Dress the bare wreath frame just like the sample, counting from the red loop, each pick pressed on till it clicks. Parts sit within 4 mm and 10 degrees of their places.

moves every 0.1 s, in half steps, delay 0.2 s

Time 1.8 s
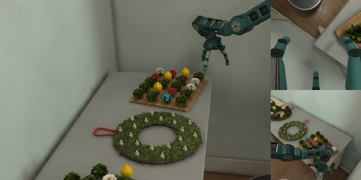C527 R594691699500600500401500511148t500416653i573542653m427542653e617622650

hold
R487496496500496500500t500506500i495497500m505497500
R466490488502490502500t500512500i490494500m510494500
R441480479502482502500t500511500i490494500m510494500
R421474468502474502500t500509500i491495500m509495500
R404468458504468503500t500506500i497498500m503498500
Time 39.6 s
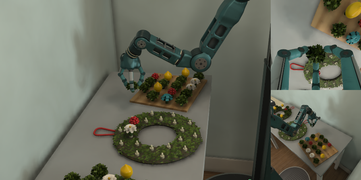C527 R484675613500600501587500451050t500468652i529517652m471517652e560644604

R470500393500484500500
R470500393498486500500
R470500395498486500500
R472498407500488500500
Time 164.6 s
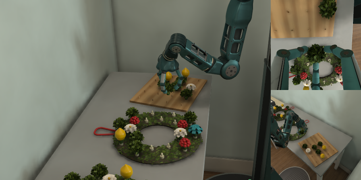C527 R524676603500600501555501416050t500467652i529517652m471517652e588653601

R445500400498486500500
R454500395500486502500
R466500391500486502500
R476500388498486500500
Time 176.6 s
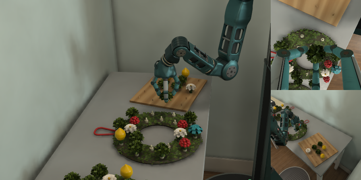C527 R521675584500600500585500447051t500467652i529517652m471517652e587653598

R488500407498462500500
R492498406498462500500
R494500406498462500500
R498500405498462500500
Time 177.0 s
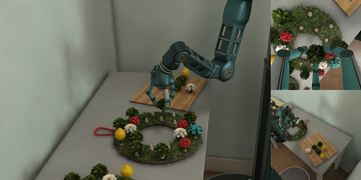C527 R518675565500600501596500472051t500467652i529517652m471517652e581651591

R504500405498462500500
R507498412498464500500
R508498424498470500500
R508500440498478500500
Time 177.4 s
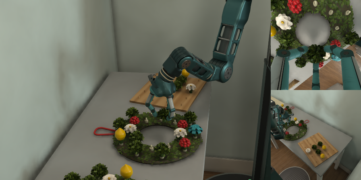C527 R517675545500600501600500500051t500467652i529517652m471517652e578649583

R506500455498482502500
R507500473500488500500
R502498488
hold
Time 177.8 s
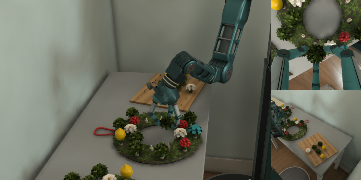C527 R519675531500600500598500518051t500467652i529517652m471517652e576647578

R500500500498500500500
hold
R500500502
R500510502
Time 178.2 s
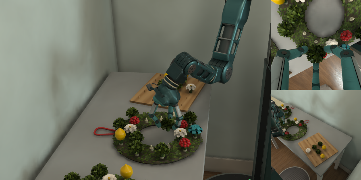C527 R519675530500600500598500520051t500467652i529517652m471517652e576646577

R500530500
R500548500
R500558500
R500556502
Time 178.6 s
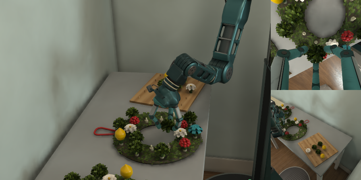C527 R519678530500600500598500520051t500467652i529517652m471517652e577647578

R500542502
R500530502
R500522500
R500516500
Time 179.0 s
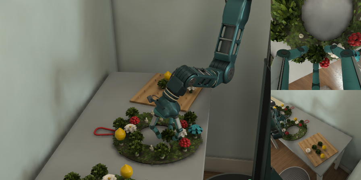C527 R519689530500600500598500520051t500467652i529517652m471517652e579648581

hold
hold
hold
R500508500
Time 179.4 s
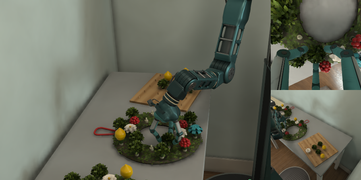C527 R519692530500600500598500520051t500467652i529517652m471517652e580649581

R500518500
R500520500
R500518500
R500518500
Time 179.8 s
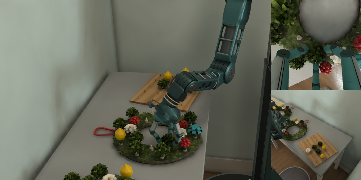C527 R519694530500600500598500520051t500467652i529517652m471517652e580649581

hold
R500512500
R500504500
R500500500
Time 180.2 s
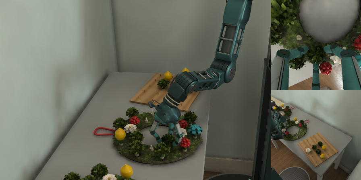C527 R519694530499600499598501520051t500467652i529517651m471517652e580649581

R500496500
hold
R500496500
hold
hold
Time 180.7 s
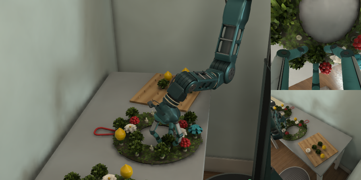C527 R519693530500600500598500520051t500467652i529517652m471517652e580649581

R500498500t500513496i483490494m517490494
R500500500t500499500i499500500m501500500
Ri501500500m499500500
R500498500t500499500i501500500m499501500
R500482500t500499500i501501500m499501500
R499464506500502500500t500498500i501501500m499501500
R502456528500506500500
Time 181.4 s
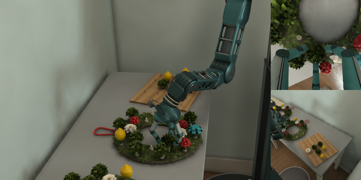C527 R519693530500600500598500520056t500464652i531518652m469518652e580649581

R503458554500512500500t500498500i501501500m498501500
R503472584502520500500
R504486606502526500500t500499500i501501500
R503496615500528500500t500499500
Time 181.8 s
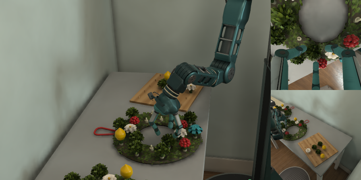C527 R519685535500600499599500516059t500462652i532519652m467519652e580649583

R503500615500528500500
R505502614502528498500
R505502614502528500500
R503500615502528500500
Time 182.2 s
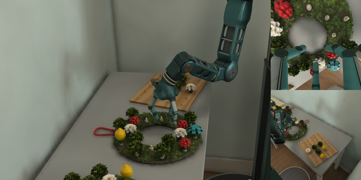C527 R520683558499600499600501497062t500461652i533519652m466519652e586653594

R503500615502528500500
R505500614502528500500
R505500614502528500500
R503500615502528500500
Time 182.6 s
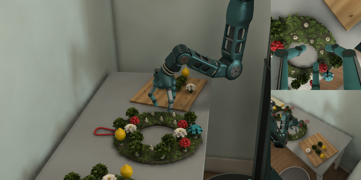C527 R521683582500600499597500476062t500461652i533519652m466519652e593654601

R503500615502528500500
R503500615502528500500
R503500615502528500500
R503500615502528500500
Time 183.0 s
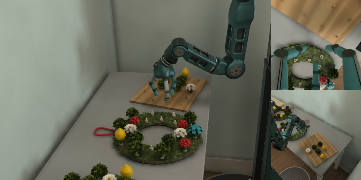C527 R522683606500600499590500457062t500461652i534519652m466519652e597654604

R503500615502528502500
R501500615502528502500
R502500613502528500500
R502500609502526500500
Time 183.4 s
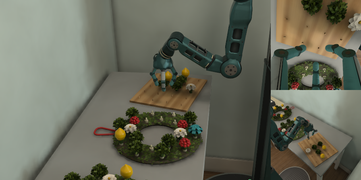C527 R523683630500600499579500439062t500461652i534519652m466519652e595654606

R501500601502524500500
R500500581502520500500
R502498560502514500500
R502498532502508500500
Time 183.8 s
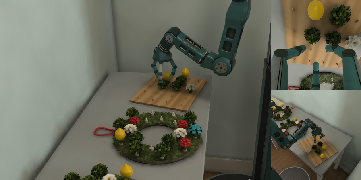C527 R523684653500600499566500425062t500461652i534519652m466519652e588653611

hold
R500500500
hold
R500504498
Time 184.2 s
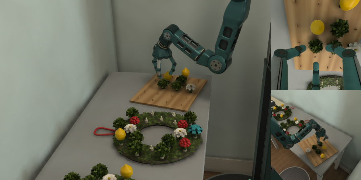C527 R524683661500600500561500421062t500461652i534519652m466519652e585652614

R500518498
R500534500
R500548500
R500550500
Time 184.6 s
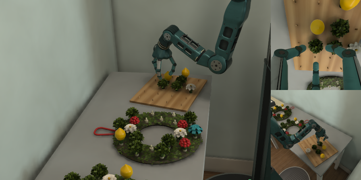C527 R524685661500600500561500421062t500461652i534519652m466519652e586653614

R500542500
R500528500
R500516500
hold
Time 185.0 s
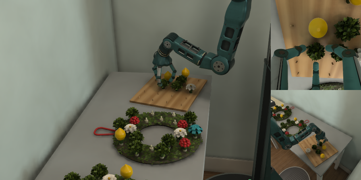C527 R524695661500600500561500421062t500461652i534519652m466519652e588653612

hold
hold
Rt500504500i496498500m504498500
hold
Rt500504500i496498500m504498500
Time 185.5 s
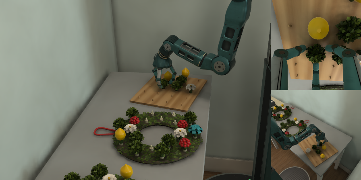C527 R524696661500600500561500421062t500461652i533519652m466519652e588653612

Rt500499500i500500501m501499500
Rt500509498i488493496m512493496
Rt500519493i476486489m524486489
Rt500527489i468481482m532481483
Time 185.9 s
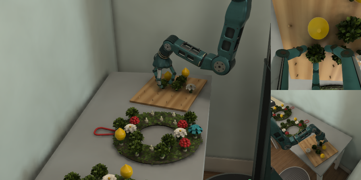C527 R524696661500600500561500421056t500464652i531518653m469518653e588653612

Ri469482484
R500492500t500525490
R500480500
R500466498
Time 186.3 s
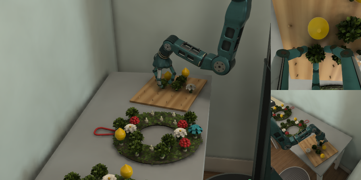C527 R524696661500600500561500421051t500466651i529517652m471517652e588653612

R497454494
R493442481
R487432461
R482438436500502498500
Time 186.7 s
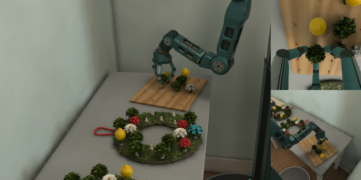C527 R523688660500600500561501421051t500466652i529517652m471517652e587653613

R475450415
R469468401498502500500
R469482397498504500500
R469492397
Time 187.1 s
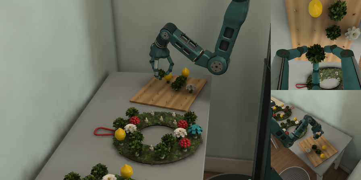C527 R518676643500600501560501420051t500466652i529517652m471517652e582652610

R468498395
R468500395498502500500
R468500395
R468500395500504500500
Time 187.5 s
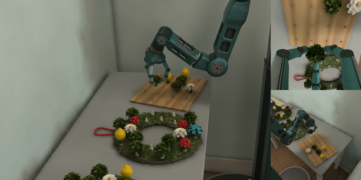C527 R512675624500600500559500419051t500466652i529517652m471517652e580652606

R468500395
R469500397
R469500401498502500500
R472500411
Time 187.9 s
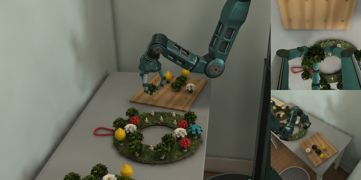C527 R506675602500600501557501418051t500466652i529517652m471517652e573650599

R478500426498502500500
R483498444
R486498457
R492500473
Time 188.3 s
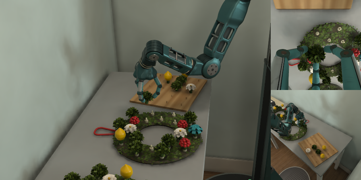C527 R500675584500600500556501417051t500466652i529517652m471517652e567646592

hold
hold
hold
hold
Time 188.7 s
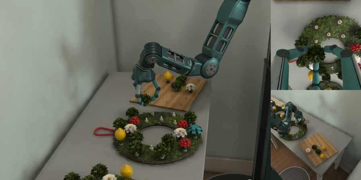C527 R499675579500600500556500417051t500466652i529517652m471517652e564645588

hold
R500500502
hold
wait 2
R502520500
